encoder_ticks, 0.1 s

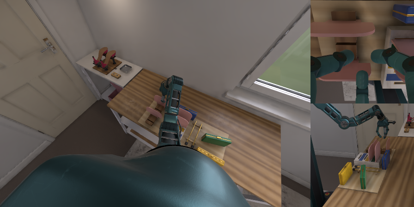R joints -16 34 80 24 -81 144, 573 190 947, 0 -1 -100, -56 -83 1, 28, tips 0 -22 152, 20 11 152, -19 11 152. Torso joints 732. Base. Camera 94 32 1620, 50 26 -83, 45 -89 0
1861,2432,2953,2322,1121,3685,28,0,-22,152,20,11,152,-19,11,152,732,0,0,2048

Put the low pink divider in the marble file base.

1838,2501,2789,2321,1223,3668,28,0,-22,152,20,11,152,-19,12,153,732,0,0,2048
